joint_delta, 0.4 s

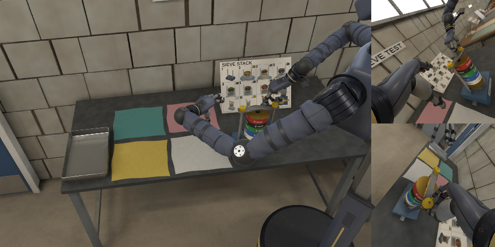R joints 65 48 -98 125 32 -52 50, 412 -82 283, 1 -1 -100, 72 70 0, 14, tips 15 32 123, 17 81 125, 5 41 119, -10 40 60, -21 39 55. L joints 38 36 -29 62 117 -84 -89, 554 202 328, 2 -57 -82, -3 82 -57, 96, tips 15 12 123, 21 -106 124, 4 -106 125, -13 -107 122, -28 -104 102. Torso joints 912. Base. Camera -144 1088 1324, 51 -51 -69, -73 -69 -3

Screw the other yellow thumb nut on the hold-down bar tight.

R468474524516455430586486t504527488i504484498m500499499r500501497l500501497 L499502502498503496496500i500500500m500500500 B500500500
